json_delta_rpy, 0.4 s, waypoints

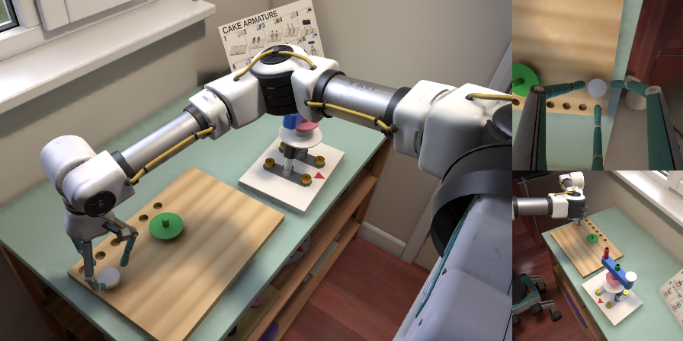R 580 32 71, 0 0 -100, 38 92 0, 57, tips 0 -35 199, 30 17 199, -30 17 199. Base. Camera 86 277 830, 39 -62 -69, -81 -58 7

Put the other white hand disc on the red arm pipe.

{"arm": {"position": {"x": -0.6, "y": -1.3, "z": -26.0}, "rotation": {"roll": 0.1, "pitch": 0.1, "yaw": 0.0}, "thumb": {"thumb_x": 0.0, "thumb_y": -0.1, "thumb_z": 0.0}, "index": {"index_x": 0.3, "index_y": 0.1, "index_z": 0.0}, "middle": {"middle_x": 0.5, "middle_y": 0.2, "middle_z": 0.0}}}
